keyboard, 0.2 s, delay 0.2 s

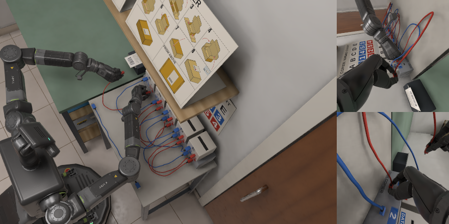R 7 1499 794, 70 57 43, -52 0 85, 0, tips 15 38 124, 15 59 126, 6 45 63, -10 43 56, -22 41 51. L -139 1408 856, 66 56 51, -61 0 79, 1, tips 15 -35 125, 16 -58 127, 7 -44 64, -10 -43 58, -21 -42 52. Base. Camera 1544, 8 91 41, 100 -8 0

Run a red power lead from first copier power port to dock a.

R> d4 w1 L> d1 x1
